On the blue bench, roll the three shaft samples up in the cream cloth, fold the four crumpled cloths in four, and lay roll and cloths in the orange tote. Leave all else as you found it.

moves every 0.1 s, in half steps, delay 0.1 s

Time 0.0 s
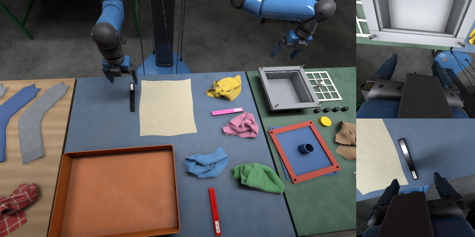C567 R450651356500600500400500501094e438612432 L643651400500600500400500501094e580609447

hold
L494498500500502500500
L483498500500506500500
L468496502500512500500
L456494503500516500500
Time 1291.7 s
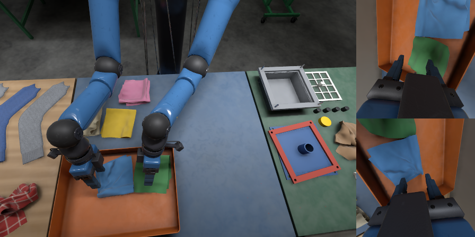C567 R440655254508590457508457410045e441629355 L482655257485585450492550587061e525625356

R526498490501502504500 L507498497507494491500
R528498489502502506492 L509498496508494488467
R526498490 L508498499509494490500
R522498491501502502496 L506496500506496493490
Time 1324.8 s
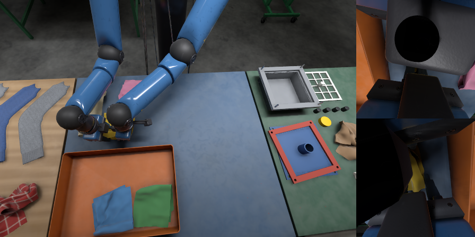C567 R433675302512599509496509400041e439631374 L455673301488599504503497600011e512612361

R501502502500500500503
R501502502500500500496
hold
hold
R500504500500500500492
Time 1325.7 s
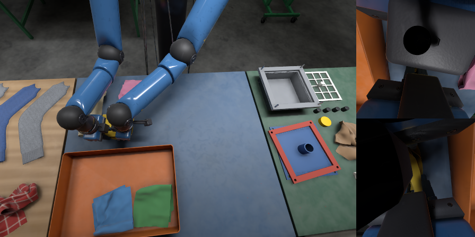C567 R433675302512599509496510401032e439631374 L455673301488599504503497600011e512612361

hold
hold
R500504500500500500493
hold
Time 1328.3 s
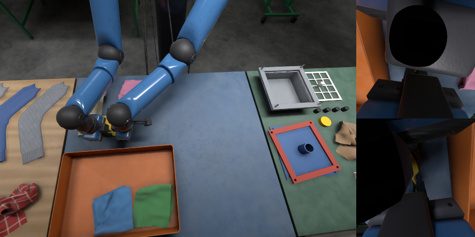C567 R433675302512599508497509400009e439631375 L455673301488599504503497600011e512612361

R500490500494498500500 L500490500494498500500
R500482500489498500500 L500486500492496501500
R499478498485496500500 L501484502491496499500
R500476496483496500500 L500482500489496500500
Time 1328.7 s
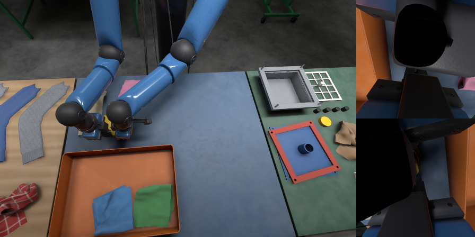C567 R433673302512599503498503400008e439632377 L455671301488599500502501600011e513614363

R500478496485496500500 L502482499489496500500
R501482497489496500500 L502486499491498499500
R501486497491498499500 L499490498494498500500
R501492497494498500500 L500494500496498500500
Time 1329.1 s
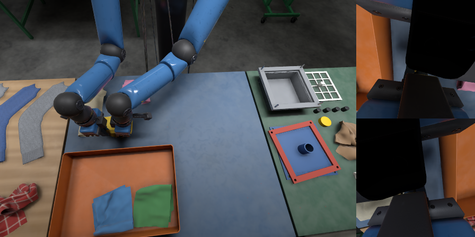C567 R433668301512599493501492400008e439634380 L455668301488599492499508600011e514617366

R499496498 L502496499
hold
hold
hold
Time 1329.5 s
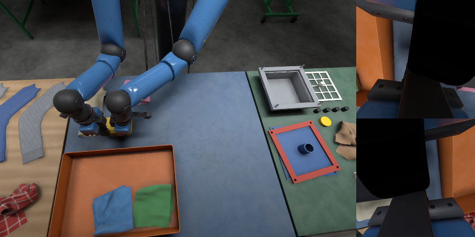C567 R433667300512599490502490401008e439634381 L455667301488599490498510599011e514617367

R502494499497500499500 L500494500496500501500
R501488497496500500500 L499488498494498500500
R500484496491500499500 L500484496493498499500
R501480491489498500500 L501478493491498499500
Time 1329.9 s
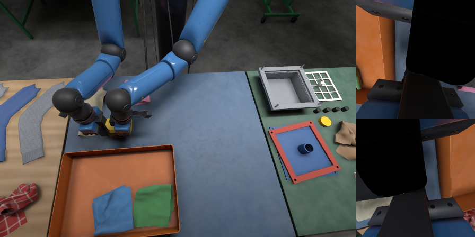C567 R433665300512598488502487401008e439634381 L455665300488598487497513599011e514618368

R501474487489498500500 L502476488489498500500
R503472481488498498500 L502474484487500499500
R504474479487500499500 L503474481487500499500
R502476478487500501500 L503476480487500501500
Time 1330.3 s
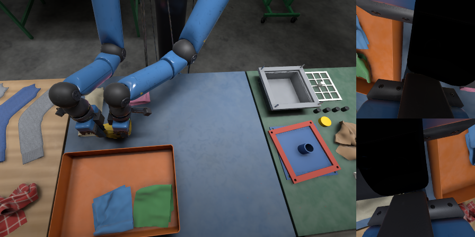C567 R434660297513597479504478402008e439634381 L455660297489597478497522598011e514619369

R503478475487500501500 L503478475487500501500
R506478472487500501500 L505480470487500501500
R508482471490500502500 L507484469490500502500
R507488469492502501500 L507488469493500503500
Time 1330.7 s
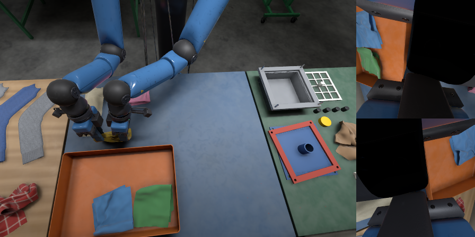C567 R434655291512595470504469405008e439634380 L456655291488594469496530595011e514619368

R504494468496502501500 L504492468
R504496466 L504496466
R504500466 L504500466
R502502467 L504502466499502503500
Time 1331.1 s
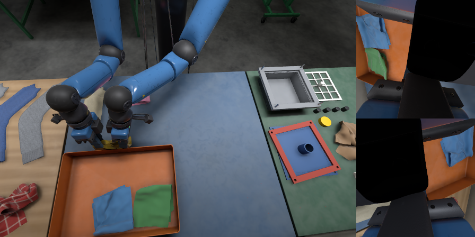C567 R436654284511594468503467406008e440632375 L457654284487594467496532595011e514616365

R502502467499500503500 L504500466
R504502468 L503500469
R504502468 L503504469
R503506471501502502500 L503508469501500502500
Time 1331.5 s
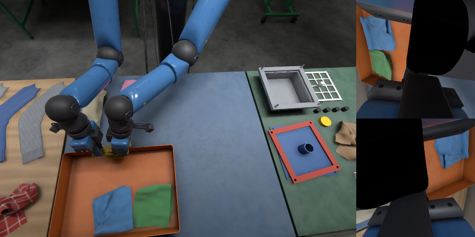C567 R436655276510594468504467406008e440629370 L458655277486593467497533594011e514612360

R501512471 L503512471
R501518471501500502500 L502516473501500502500
R502520473501500502500 L502522473
R503522475 L502522473501502502500
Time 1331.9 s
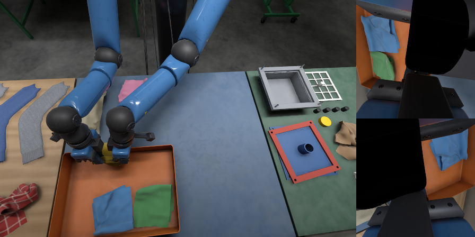C567 R437658270509595469504468405008e440626365 L458658270485594468496532595011e513607355

R502522473 L503522475
R502520473498500501500 L503520475498500501500
R503520475494500500500 L503520475494498500500
R504520477492500501500 L503520475492500501500
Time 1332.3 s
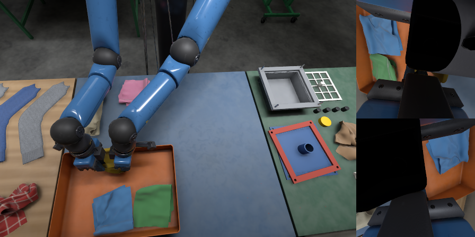C567 R437663264508594468504468405008e440623361 L459663264484593468497532595011e512601351

R504520477491502499500 L503518475491500499500
R503518475489502500500 L503518475489500500500
R501516476490500502500 L502516478490500502500
R501512480490500502500 L501512480490502502500
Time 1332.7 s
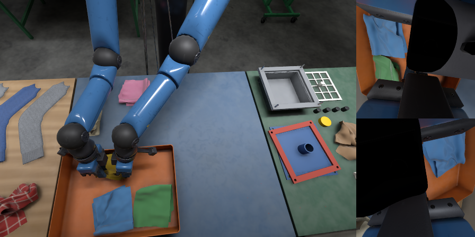C567 R438667258508592462503461408008e440623360 L460668259484591461496539592011e511597348

R501508487492502501500 L500508485490502502500
R501506491494502500500 L501506491
L500502496
R500500500498500501500 L499498498498500501500
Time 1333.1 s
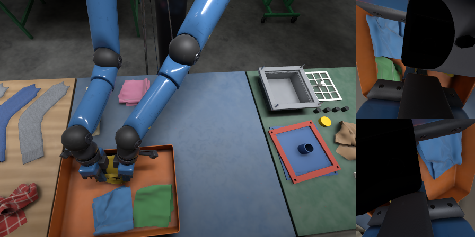C567 R438669255507590457503457410008e441623360 L460669256482588457497543590011e511595347

hold
hold
L500498500
R500498500500500500510 L500498500500500500510
R500498496 L501498497499500498508
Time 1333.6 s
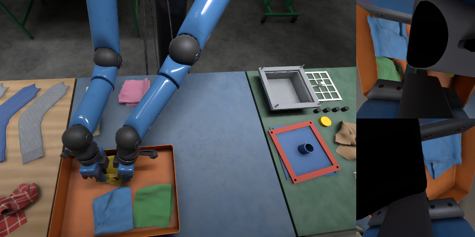C567 R438669255506590456503456410008e441623360 L460669256482588456497544590011e511596347

R501496491500500500522 L500496496497500499520
R500494489 L500494494
R500494489500500500524 L500494494496500500525
R501494487 L501490491494500500500
